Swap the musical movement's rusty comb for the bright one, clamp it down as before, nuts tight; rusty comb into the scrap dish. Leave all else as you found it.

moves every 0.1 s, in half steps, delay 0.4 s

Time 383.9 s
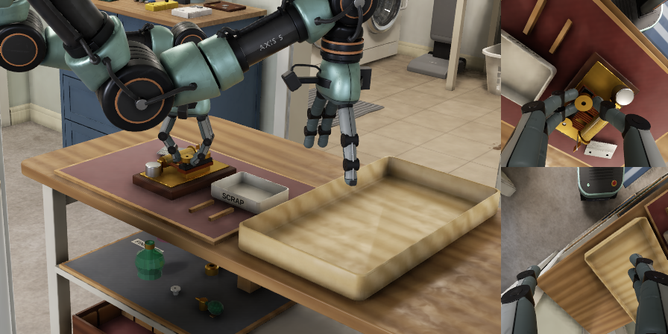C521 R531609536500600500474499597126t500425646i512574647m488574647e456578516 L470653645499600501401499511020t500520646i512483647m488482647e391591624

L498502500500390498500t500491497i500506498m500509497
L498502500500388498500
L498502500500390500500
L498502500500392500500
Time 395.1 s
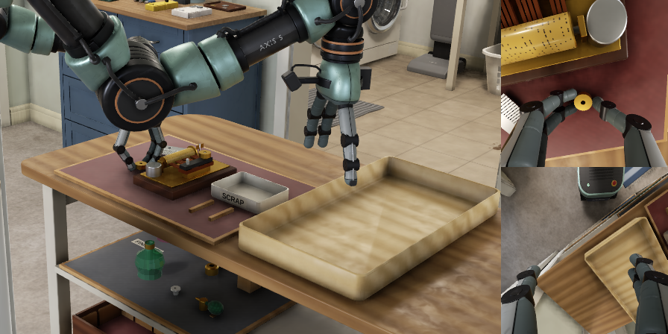C521 R531609536500600500474499597126t500425646i512574647m488574647e456578516 L444666667500600500416500446023t500520645i512480646m488482646e370583642

Lt500501500m500499500
L496500501t500502500i500498500m500498500
L496482501t500502500
L496460503500502500500m500498500
L498440502500506500500
L502428500500516500500
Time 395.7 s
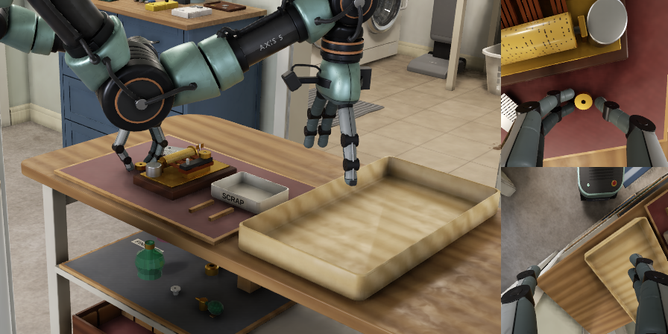C521 R531609536500600500474499597126t500425646i512574647m488574647e456578516 L444666667500600500416500446030t500524645i512477646m488478647e370583642

L514422497500544500500
L523426493500574500500
L533450492498592500500
L535478491498600500500
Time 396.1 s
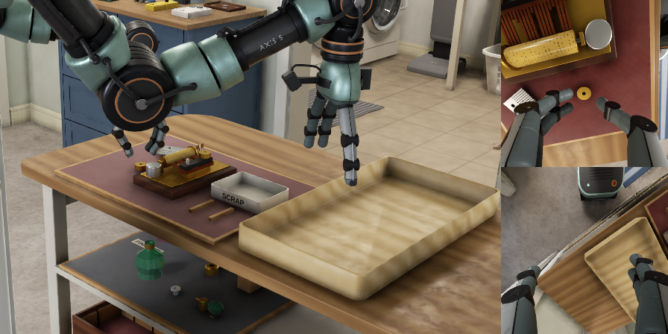C521 R531609536500600500474499597126t500425646i512574647m488574647e456578516 L445654667500600501413500451033t500526645i512475646m488476647e366579648

L537494489500602500500
L535502489500602500500
L535504489500602500500
L535502489500604500500
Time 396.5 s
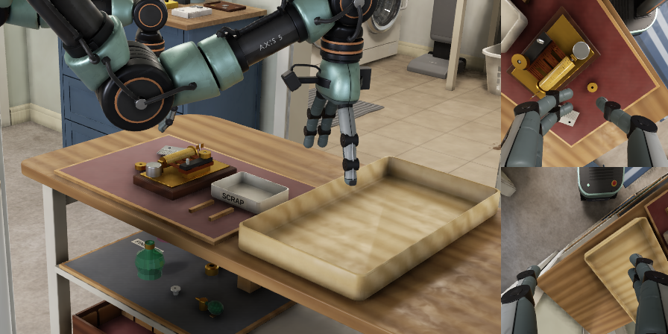C521 R531609536500600500474500597126t500425646i512574647m488574647e456578516 L452642664500600500401500514033t500526645i512475646m488475647e371580649

L537502489500606500500
L537502489500604500500
L537502489500604500500
L535502489500602500500
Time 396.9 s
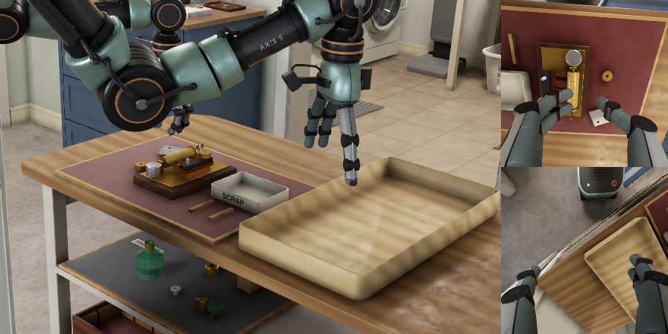C521 R531609536500600500474499597126t500425646i512574647m488574647e456578516 L460642662500600500431500573033t500526645i512475646m488475647e378583645

L535502489500604498500
L535502489500604498500
L535502489500600500500
L533504490500592500500
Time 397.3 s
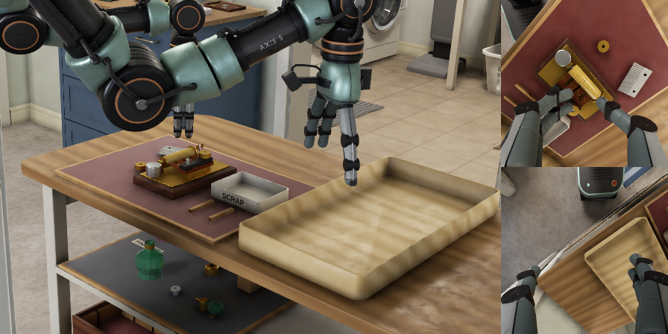C521 R531609536500600500474499597126t500425646i512574647m488574647e456578516 L469642659499600500503500600033t500526645i512475646m488475647e388586639

L519520494500562500500
L508532498500532498500
L498526500500512498500
L494512503
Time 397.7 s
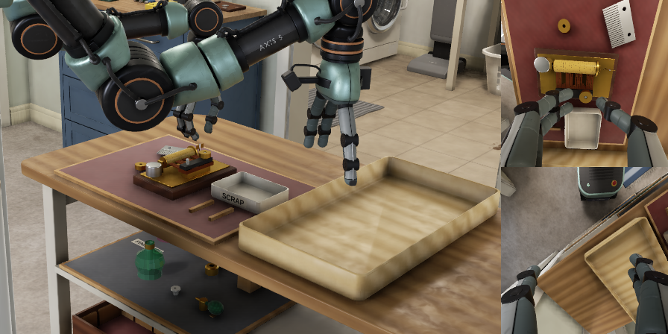C521 R531609536500600500474499597126t500425646i512574647m488574647e456578516 L477642656499600500571500570033t500526645i512475646m488475647e397587634

L494504503500500500500
hold
hold
L494518503
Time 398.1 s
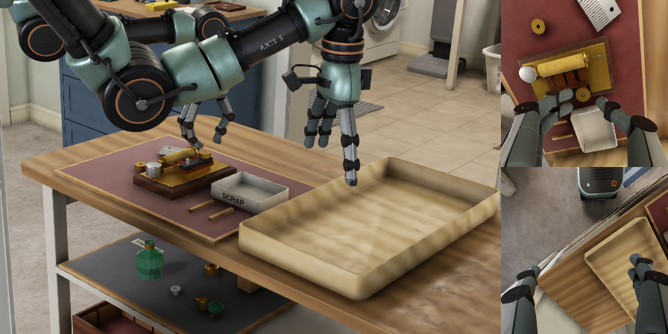C521 R531609536500600500474499597126t500425646i512574647m488574647e456578516 L480647655500600500586500552033t500526645i512475646m488475647e401588631

L494532501
L494532501
L496522501
L496512503
hold
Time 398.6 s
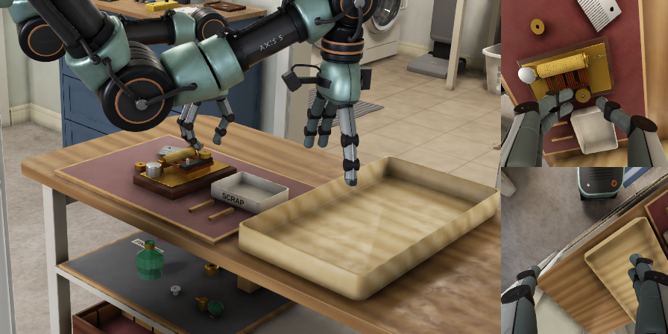C521 R531609536500600500474499597126t500425646i512574647m488574647e456578516 L480648655499600500586500552033t500526645i512475646m488475647e401588631

hold
hold
Lt500495500i500505500m500505500
hold
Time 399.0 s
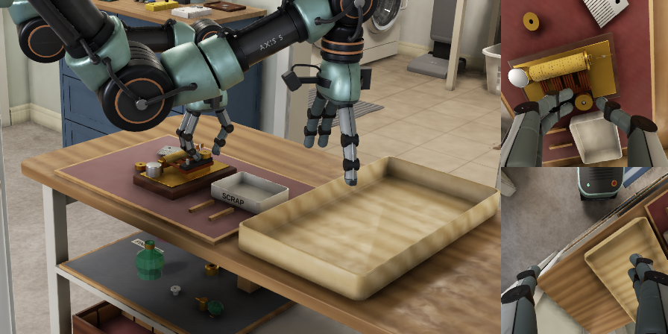C521 R531609536500600500474499597126t500425646i512574647m488574647e456578516 L479653655499600500586500552033t500526645i512475646m488475647e401588630

Lm500505500
Lt500495500i500505500m500505500
L496502501500498500500t500495500i500505500m500505500
L496502501500490500500i500505500m500505500
L494502503500452500500t500501500i500505500m500500499
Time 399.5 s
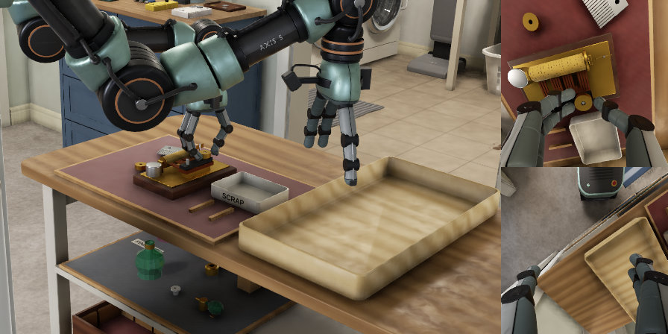C521 R531609536500600500474499597126t500425646i512574647m488574647e456578516 L480653655500600500586500552025t500521645i512479646m488480647e401588630

L494502503500412498500t500497499i500501500m500503499
L494502503500394498500t500492497i500504498m500507497
L496502503500390500500t500487495i500506497m500511496
L494502503500390500500t500490497i500505498m500509498
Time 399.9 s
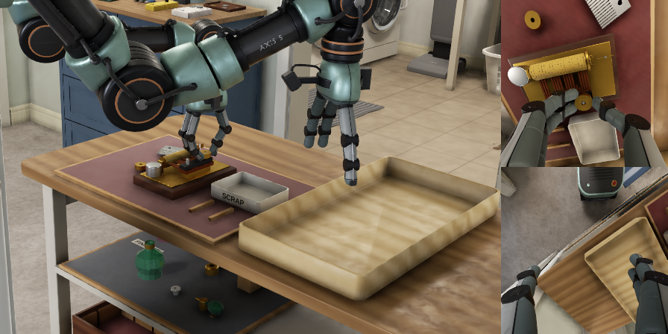C521 R531609536500600500474499597126t500425646i512574647m488574647e456578516 L479653655499600500581500558019t500519646i512483647m488482647e401588630

L494500503500390500500i500505498m500509497
L494500503500388500500
L494500503502390500500t500491497i500506498m500510497
L494500501502390500500t500490496i500507497m500511496
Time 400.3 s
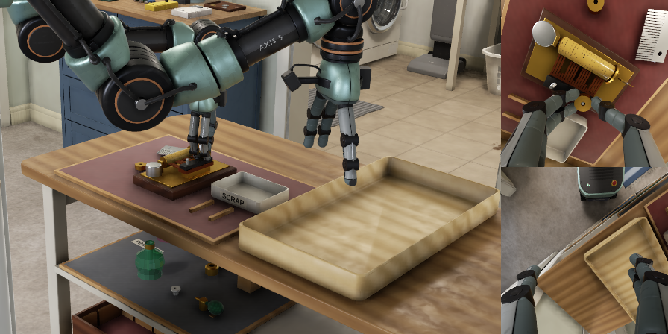C521 R531609536500600500474499597126t500425646i512574647m488574647e456578516 L479654655500600500507500600017t500517645i512485646m488482647e401588631

L496500503500390500500t500489495i500509497m500512496
L496500503500390498500m500513496
L494500503502388498500
L494500503500388500500m500512496
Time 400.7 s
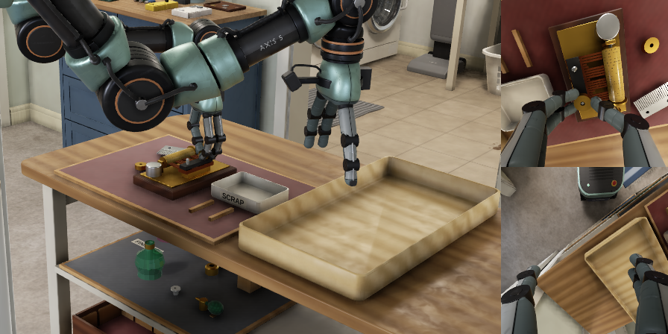C521 R531609536500600500474499597126t500425646i512574647m488574647e456578516 L479653655499600500438499579017t500517645i512484646m488482647e400588630

L496500503500390500500
L496500503500388500500
L494500503500390500500
L494500503500388500500
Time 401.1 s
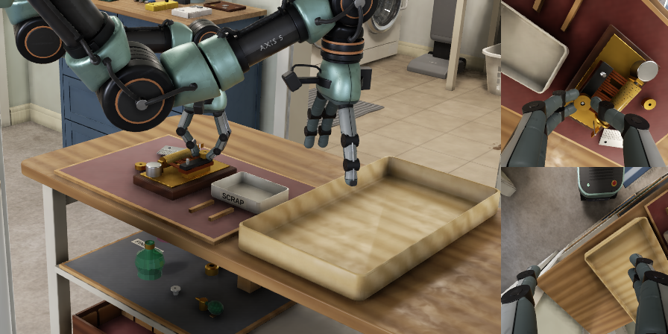C521 R531609536500600500474499597126t500425646i512574647m488574647e456578516 L479653654500600500400500507017t500517645i512484646m488482647e400588630

L494500503500388500500
L494500503500388500500
L494500503500392500500
L494500503500388500500
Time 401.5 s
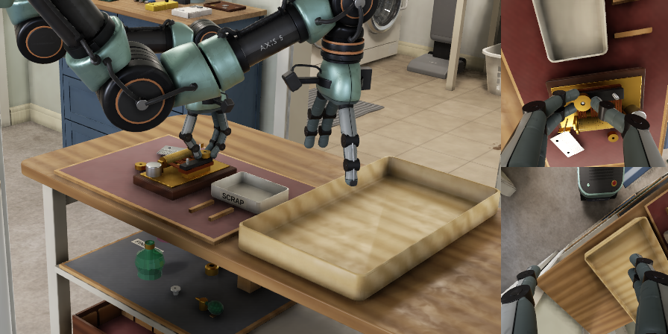C521 R531609536500600500474499597126t500425646i512574647m488574647e456578516 L479653654500600500427500432017t500517645i512484646m488482647e400588630

L493500503500390500500
L493500503500390502500
L494500503500390502500
L494500501500390500500
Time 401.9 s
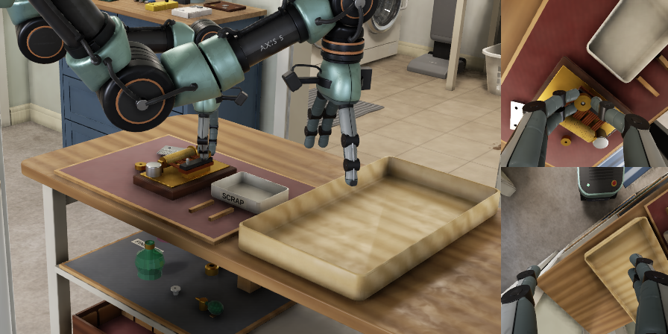C521 R531609536500600500474499597126t500425646i512574647m488574647e456578516 L480653654500600500502500400017t500517645i512485646m488483647e401588630

L494500501500388500500
L494500501500390500500
L494500501500396500500
L494500501500434500500
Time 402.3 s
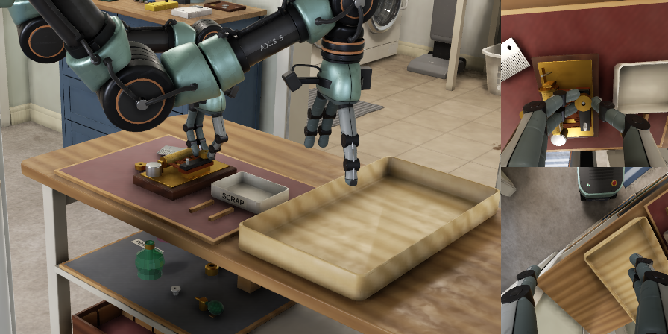C521 R531609536500600500474499597126t500425646i512574647m488574647e456578516 L480653655499600500575501434017t500518645i512485646m488483647e401588630

L494500501500476500500
hold
hold
Lt500490497i500505498m500508497
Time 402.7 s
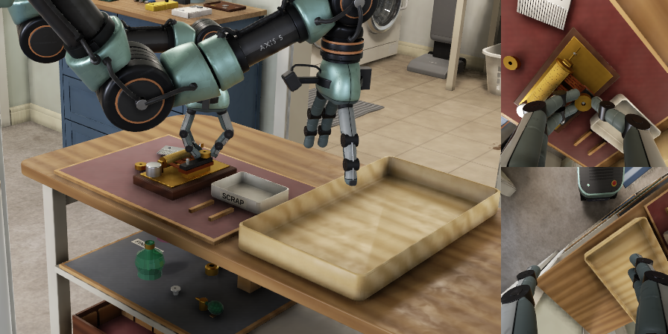C521 R531609536500600500474499597126t500425646i512574647m488574647e456578516 L480653655500600500600500507017t500518645i512485646m488483647e401588630

L496500499500508500500t500497499i500502499m500503499
L496500499500548500500t500501500i500499500m500499500
L496500499500588500500t500502500i500498500m500498500
L496500499500606500500t500503500i500497500m500496500
L494500499498612500500t500503500i500497500m500496500
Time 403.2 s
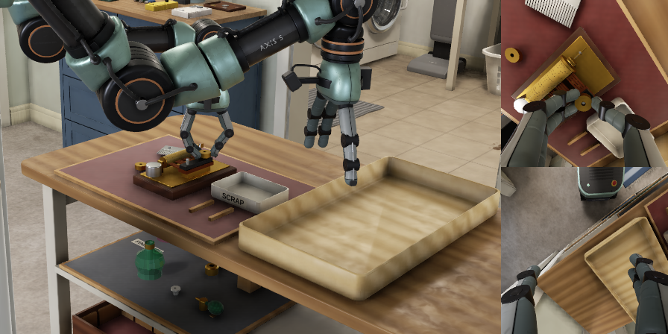C521 R531609536500600500474500597126t500425646i512574647m488574647e456578516 L480653655499600500600501506017t500518645i512485646m488483647e401588630

L494502501498612500500
L494502503500610500500t500501500
L494502503500612500500i500499500
L494502501498610500500i500498500
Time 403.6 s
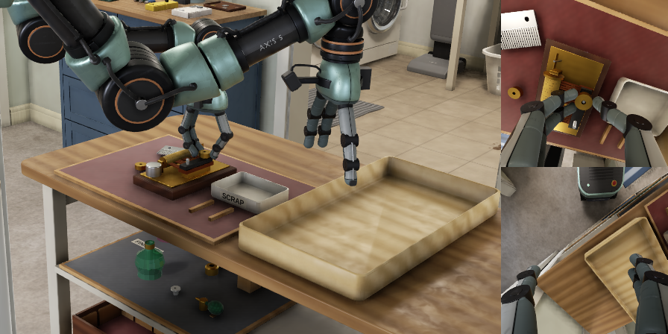C521 R531609536500600500474499597126t500425646i512574647m488574647e456578516 L480653654499600501585501447023t500521646i512482646m488480647e401588630

L494502501498608500500
L494500501500610498500
L494500503500610498500
L493502505500612500500
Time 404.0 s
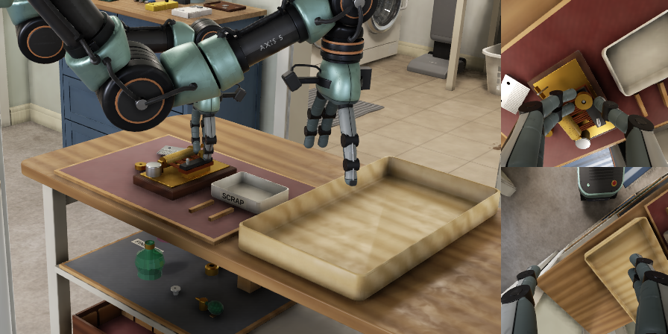C521 R531609536500600500474499597126t500425646i512574647m488574647e456578516 L479653654499600500516501401027t500523646i512480646m488478647e401588630

L495502505500610500500t500501500
L496502503500612500500
L496502503500612500500
L496502503498608500500
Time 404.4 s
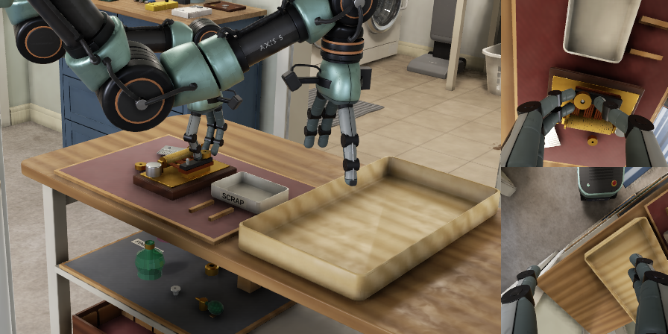C521 R531609536500600500474499597126t500425646i512574647m488574647e456578516 L479653654500600500431500428027t500523646i512479647m488478647e400588630

L495500505498612500500
L497500505500608500500
L496502503500608500500
L498502502500610500500
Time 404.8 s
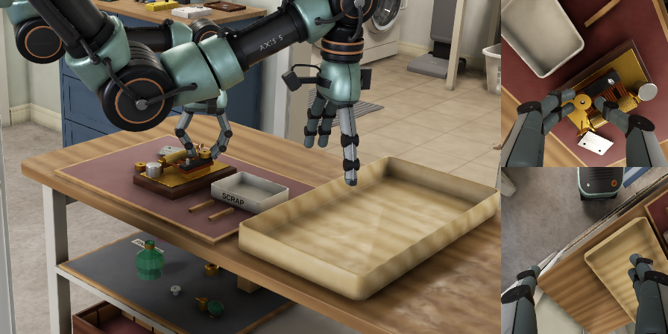C521 R531609536500600500474499597126t500425646i512574647m488574647e456578516 L479653655500600500400500493028t500523646i512478647m488478647e400588630

L498502502500608500500
L498502502500610500500
L498502502500608500500
L498500502500608500500
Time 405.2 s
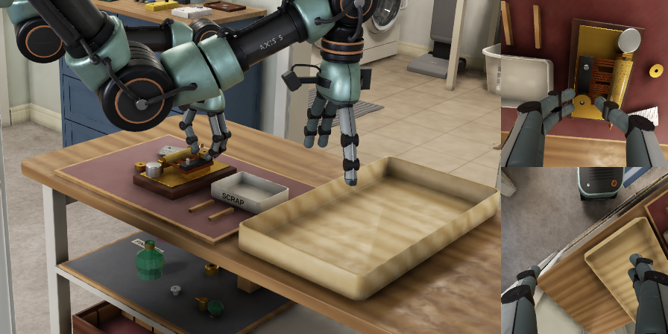C521 R531609536500600500474499597126t500425646i512574647m488574647e456578516 L479653655500600500428500569028t500523646i512478647m488478647e400588631

L496500503498610500500
L496502503498610500500
L498502500500610500500
L498502500500602500500
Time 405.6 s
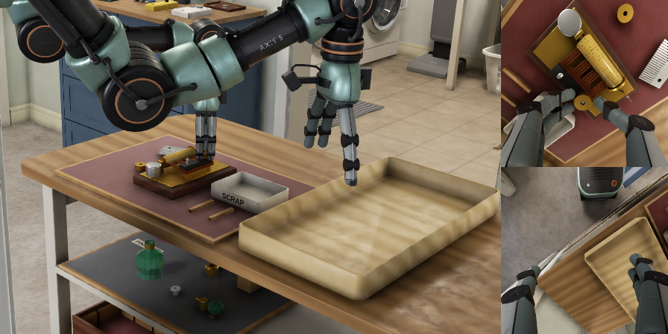C521 R531609536500600500474499597126t500425646i512574647m488574647e456578516 L479653655500600501502499600028t500523646i512478647m488478647e401588630

L496502501500562500500
L496502503500522500500
hold
L496500503500500498500
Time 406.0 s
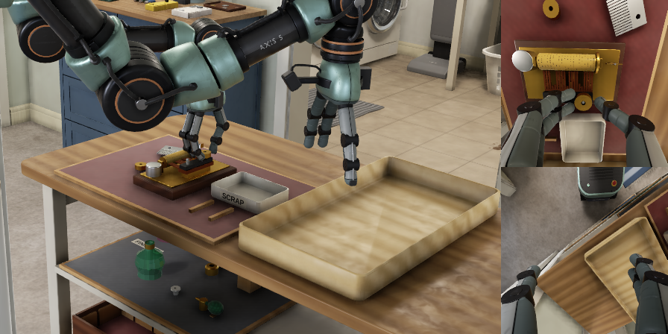C521 R531609536500600500474499597126t500425646i512574647m488574647e456578516 L480653655499600500580500560028t500523646i512478647m488478647e401588630

hold
hold
L496504501t500495500i500504500m500505500
L498506500i500505500
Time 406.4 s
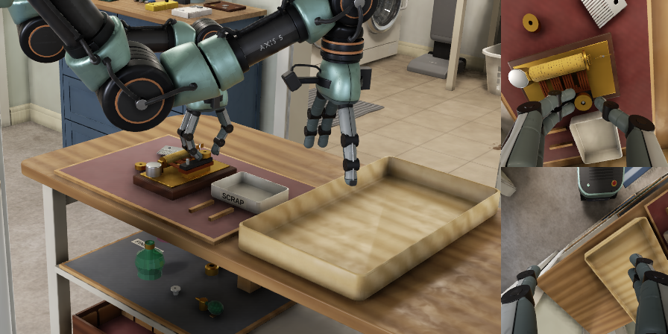C521 R531609536500600500474499597126t500425646i512574647m488574647e456578516 L480653655499600500586500551028t500523646i512478647m488478647e401588630

L498504500500498500500t500495500m500506500
Lt500495500i500505500m500506500
Lt500499500i500499500m500503500
L496502503500490500500t500495498i500504498m500504498
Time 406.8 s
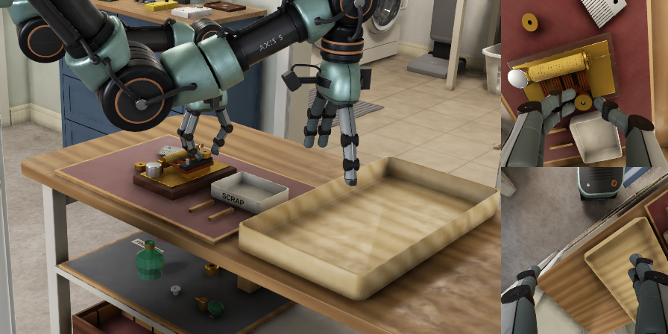C521 R531609536500600500474499597126t500425646i512574647m488574647e456578516 L480653655500600500586500551022t500520646i512481647m488481647e401588630

L496502503500452500500t500490496i500508497m500507497
L496502503500412500500t500488495i500509497m500509496
L494500503500394500500t500491496i500507498m500507497
L494500503500392498500t500491497i500507498
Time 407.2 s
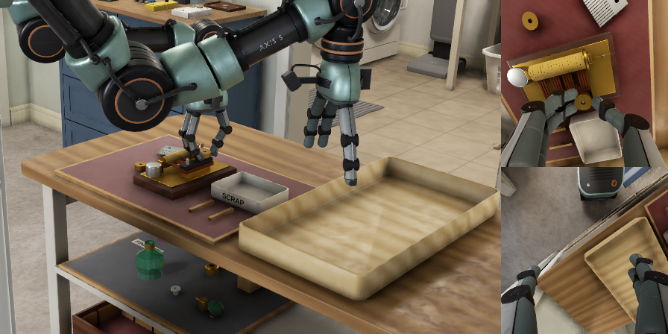C521 R531609536500600500474499597126t500425646i512574647m488574647e456578516 L480653655500600500585500552020t500519646i512482647m488483648e401588630

L494500501500390498500m500507498
L494500501500390500500
L494500501500388500500
L494500501500388500500
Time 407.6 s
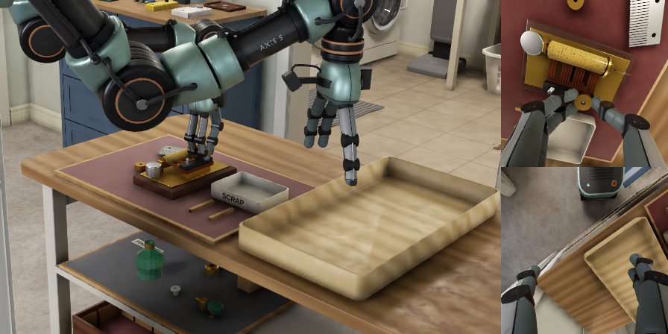C521 R531609536500600500474499597126t500425646i512574647m488574647e456578516 L480654655500600500527500596017t500518645i512483646m488484646e401588630

L494502499500388500500
L494502499500390500500t500490496i500507498
L494500499500388500500
L496500499500388500500t500488495i500508497m500508497
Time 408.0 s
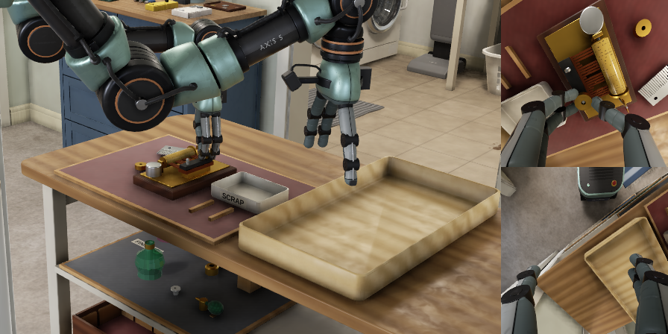C521 R531609536500600500474499597126t500425646i512574647m488574647e456578516 L479653655500600500447500585017t500518646i512483646m488484647e401588630

L496500499500388500500t500487495i500509497m500509497
L496500499500390498500
L498500498502390498500m500510497
L498500498500390500500
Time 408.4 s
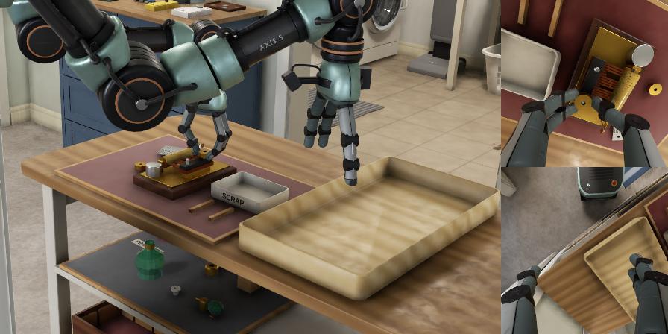C521 R531609536500600500474500597126t500425646i512574647m488574647e456578516 L479653655499600500402499518017t500518645i512483646m488484647e401588630

L498500498500388500500
L498500500500390500500
L498500500500390500500
L498500500500390498500
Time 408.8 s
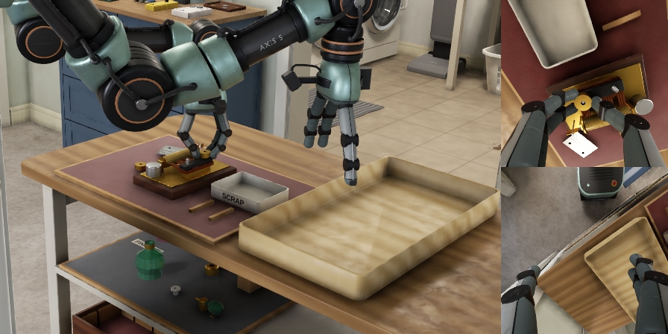C521 R531609536500600500474500597126t500425646i512574647m488574647e456578516 L479653654500600501415500448017t500517645i512483646m488484647e400588630

L500500500500390498500
L500500502500390500500
L498500502500390500500
L498500502502392500500
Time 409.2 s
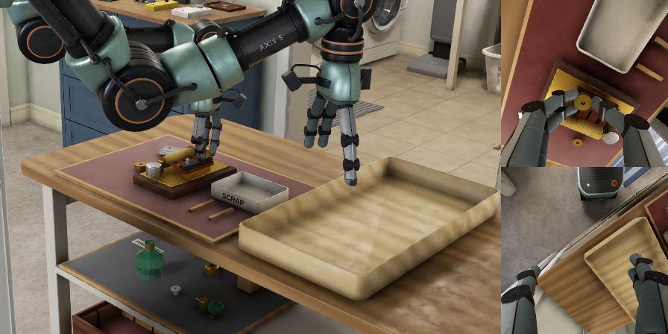C521 R531609536500600500474499597126t500425646i512574647m488574647e456578516 L479653654500600500491500400017t500517645i512483646m488484647e401588630

L498502502502390500500
L498500502500388498500
L497500505500390498500
L497502505500396500500
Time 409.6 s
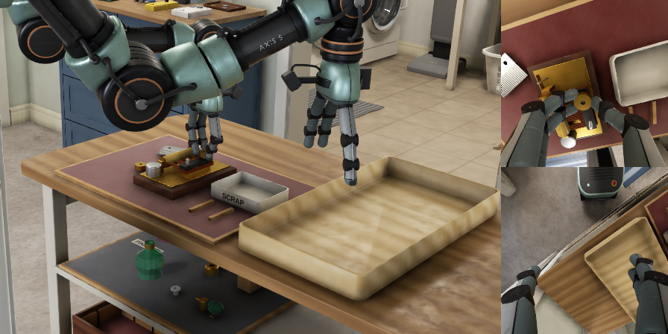C521 R531609536500600500474499597126t500425646i512574647m488574647e456578516 L480653654499600500567501426017t500517645i512483646m488484647e401588630

L496500503500434500500
L496500503500476500500
hold
hold
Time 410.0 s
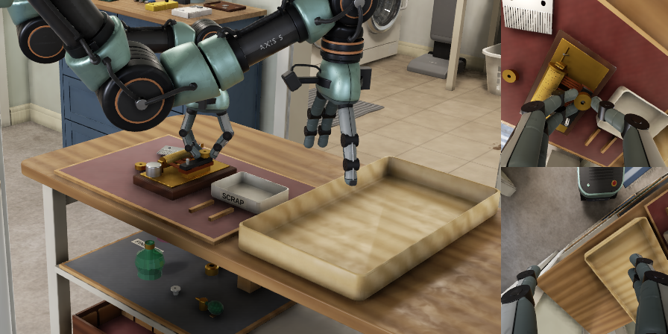C521 R531609536500600500474500597126t500425646i512574647m488574647e456578516 L480653654499600500600501498017t500517645i512483646m488484647e402588630

Lt500491497i500508498m500508497
L496500501500510498500t500497499i500503499m500503499
L496500501500548498500t500501500i500499500m500499500
L496500501500588500500t500502500i500498500m500498500
L496500501500604500500t500503500i500497500m500497500
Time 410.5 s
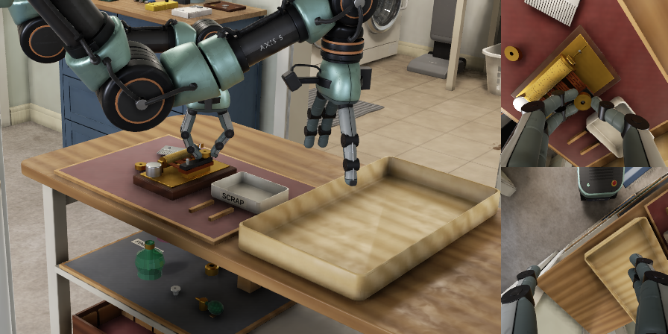C521 R531609536500600500474499597126t500425646i512574647m488574647e456578516 L480653654499600500600501508017t500517645i512483646m488484647e402588630

L496502501500608500500t500504500i500497500m500496500
L494502501500610500500
L494502501500612500500m500497500
L494502501498612500500
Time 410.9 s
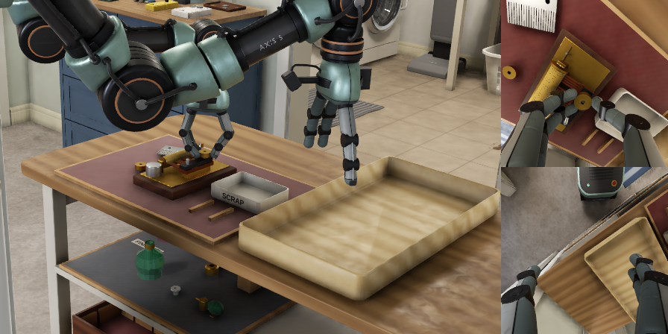C521 R531609536500600500474499597126t500425646i512574647m488574647e456578516 L480653654500600500596500474020t500519646i512481647m488482647e401588630

L494502501498608500500
L492502502500608500500
L493502503500610500500
L494502503500612500500m500501500
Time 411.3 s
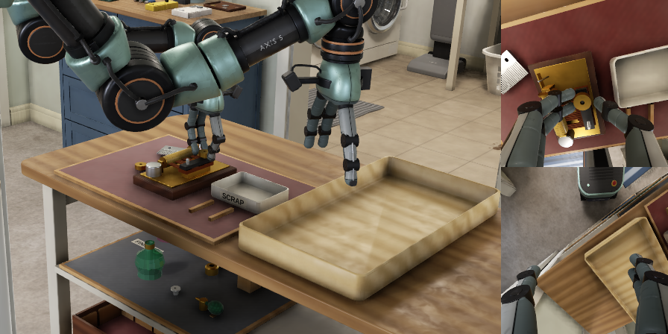C521 R531609536500600500474499597126t500425646i512574647m488574647e456578516 L480653654500600501545501411027t500523646i512478647m488479647e401588630

L494500503500610500500
L494502503500610500500
L495502505498610500500
L495502505498610500500
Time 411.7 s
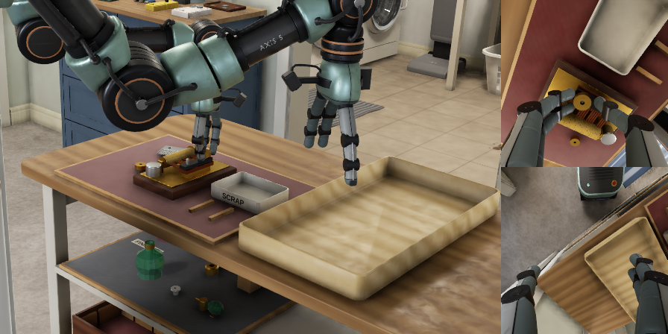C521 R531609536500600500474499597126t500425646i512574647m488574647e456578516 L479653654499600500465500406028t500523646i512478647m488477647e401588630

L497500505500610500500
L496502503500610500500
L496502503500610500500
L498500502498608500500
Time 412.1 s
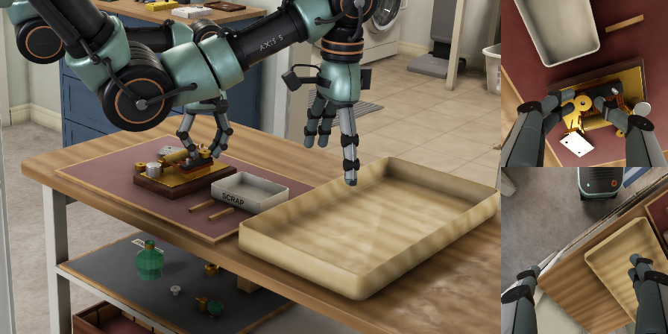C521 R531609536500600500474499597126t500425646i512574647m488574647e456578516 L479653654499600500407500463028t500523646i512478647m488478647e400588630

L498500502498612500500
L497502505500610500500
L497502505500610500500
L496502503500612500500
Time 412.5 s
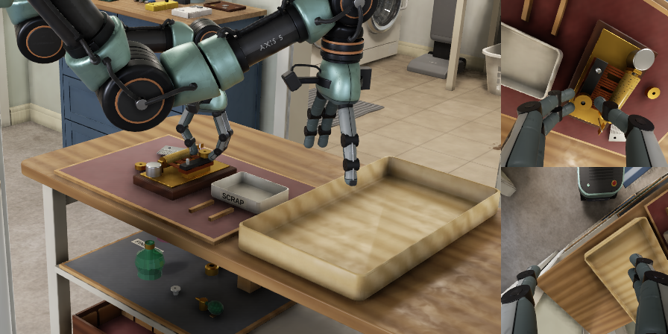C521 R531609536500600500474499597126t500425646i512574647m488574647e456578516 L479653655500600501409499543028t500523646i512478647m488478647e400588630

L498502500500608500500
L498502500500608500500
L498502502498610500500
L498502502498612500500
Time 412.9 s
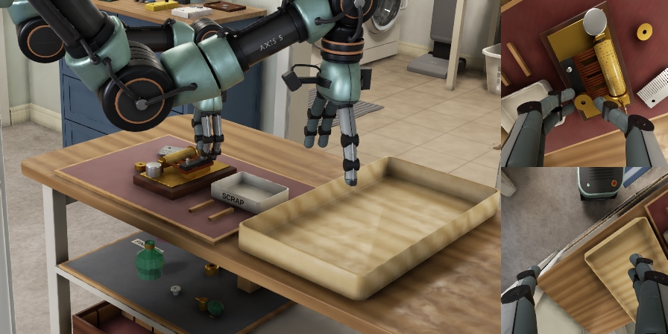C521 R531609536500600500474499597126t500425646i512574647m488574647e456578516 L479653655499600500472499596028t500523646i512478647m488478647e401588630

L498500500500604500500
L498500500500562498500
L496502501500524498500
L494502503
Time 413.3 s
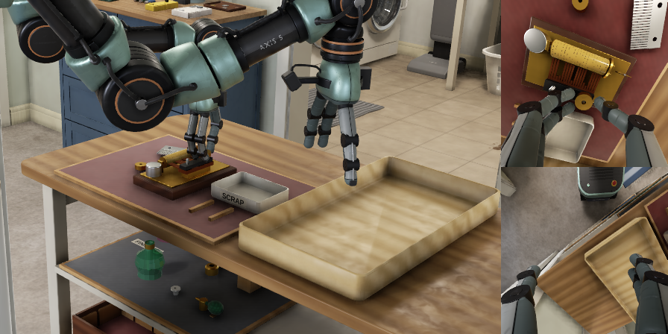C521 R531609536500600500474499597126t500425646i512574647m488574647e456578516 L480653655499600500560500580028t500523646i512478647m488478647e402588630

hold
Lt500495500i500505500m500506500
Li500506500
L496504501500498500500t500495500m500506500
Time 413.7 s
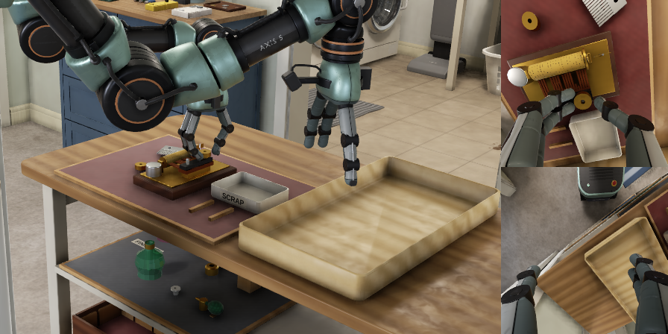C521 R531609536500600500474499597126t500425646i512574647m488574647e456578516 L480653655500600500586500551028t500523646i512478647m488478647e401588630

Lt500495500m500507500
Lt500497499i500503499m500504499
L496502503500498500500t500492496i500507497m500506497
L496504503500490500500t500487494i500511496m500509495
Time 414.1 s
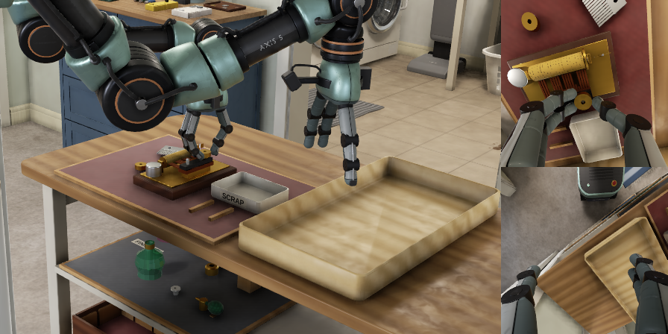C521 R531609536500600500474499597126t500425646i512574647m488574647e456578516 L480653655500600500586500551020t500519646i512481647m488482647e401588630

L496502503500454500500t500486494m500510495
L494502503500412500500t500487495m500510496
L494502503500394500500
L493500503500392498500m500509497
